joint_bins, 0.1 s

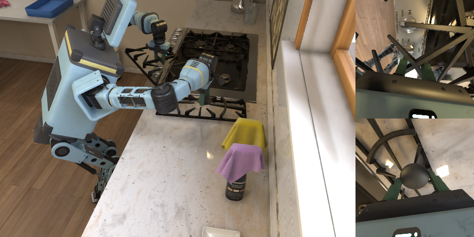R joints 138 48 -98 84 -78 97 -100, 568 -321 96, -1 0 -100, -69 -73 1, 72. L joints 139 32 -93 104 107 -93 122, 478 117 100, 0 0 -100, 76 -65 0, 33. Torso joints 372. Base. Camera -15 -1481 997, 28 73 -62, 94 -35 1

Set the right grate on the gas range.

128 128 128 128 128 128 127 137 128 127 128 128 128 128 128 34 128 127 140 137
